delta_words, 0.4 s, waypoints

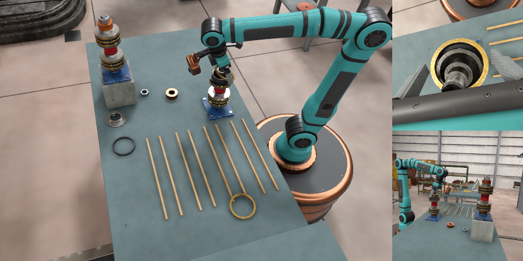R 157 887 1020, 32 94 14, 30 4 -95, 110. Camera 1111, 3 79 62, 100 -4 0

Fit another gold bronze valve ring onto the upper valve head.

R right 0 close 26
